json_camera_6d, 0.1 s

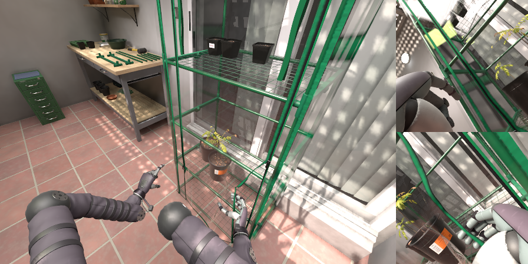R 141 343 851, -55 -36 76, 83 -33 45, 71, tips 15 2 140, 21 88 140, 4 88 140, -12 88 136, -27 90 121. L -219 259 1002, 37 -7 93, -22 96 16, 82, tips 15 25 137, 15 -109 140, 7 -35 79, -9 -33 70, -22 -32 63. Camera 1356, 0 -80 -60
{"right": {"position": [0.141, 0.343, 0.851], "rotation": [-0.090, -0.875, -0.475, 0.834, -0.327, 0.445], "gripper": 0.071, "thumb": [0.015, 0.002, 0.140], "index": [0.021, 0.088, 0.140], "middle": [0.004, 0.088, 0.140], "ring": [-0.012, 0.088, 0.136], "little": [-0.027, 0.090, 0.121]}, "left": {"position": [-0.219, 0.259, 1.002], "rotation": [0.905, 0.259, -0.339, -0.217, 0.964, 0.157], "gripper": 0.082, "thumb": [0.015, 0.025, 0.137], "index": [0.015, -0.109, 0.140], "middle": [0.007, -0.035, 0.079], "ring": [-0.009, -0.033, 0.070], "little": [-0.022, -0.032, 0.063]}}

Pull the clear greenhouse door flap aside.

{"right": {"position": [0.143, 0.343, 0.851], "rotation": [-0.087, -0.877, -0.472, 0.848, -0.314, 0.427], "gripper": 0.065, "thumb": [0.015, 0.004, 0.140], "index": [0.021, 0.083, 0.140], "middle": [0.004, 0.083, 0.140], "ring": [-0.012, 0.083, 0.136], "little": [-0.027, 0.085, 0.121]}, "left": {"position": [-0.219, 0.259, 1.002], "rotation": [0.905, 0.259, -0.339, -0.217, 0.963, 0.157], "gripper": 0.082, "thumb": [0.015, 0.025, 0.137], "index": [0.015, -0.109, 0.140], "middle": [0.007, -0.035, 0.080], "ring": [-0.009, -0.033, 0.070], "little": [-0.022, -0.032, 0.063]}}
